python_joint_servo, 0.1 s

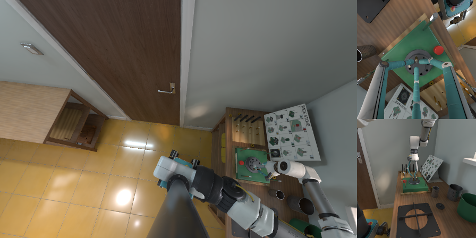R joints 46 110 -73 115 -88 61 150, 262 -509 142, 0 1 -100, 80 60 1, 17, tips 0 -15 199, 13 8 200, -13 8 199. Torso joints 438. Base. Camera 30 10 1138, 34 15 -93, 39 -92 -1
arm.servo_j([0.810, 1.922, -1.281, 2.010, -1.528, 1.065, 2.614])
arm.gripper.move(0.017)
arm.move_thumb(0.000, -0.015, 0.199)
arm.move_index(0.013, 0.008, 0.200)
arm.move_middle(-0.013, 0.008, 0.199)
torso.move(0.438)
base.move(0.000, 0.000, 0.000)

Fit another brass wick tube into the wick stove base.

arm.servo_j([0.828, 1.856, -1.138, 1.944, -1.491, 1.224, 2.601])
arm.gripper.move(0.019)
arm.move_middle(-0.014, 0.008, 0.199)
